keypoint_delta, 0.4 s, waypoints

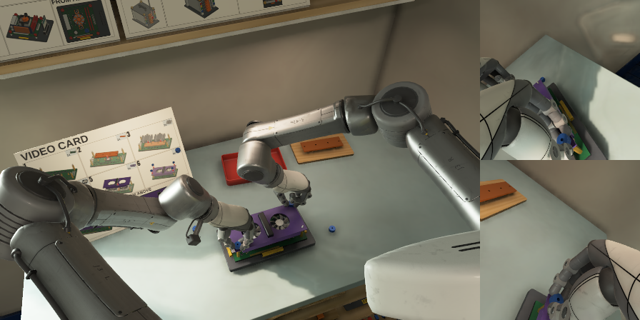R 116 830 639, 0 100 -1, 97 0 23, 8, tips 17 40 133, 25 63 134, 7 64 134, -11 44 64. L -33 830 508, -1 100 -1, -98 -1 -22, 9, tips 17 -38 134, 26 -63 135, 7 -63 135, -11 -44 68. Base. Camera 1734, -2 72 70, 100 3 0

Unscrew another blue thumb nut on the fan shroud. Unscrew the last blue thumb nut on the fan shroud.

R502500499519499489480499513t501523491i498488496m499489495r500501497 L502499499523500489482499514t501491498i499503499m500505498r500499495 B500500500
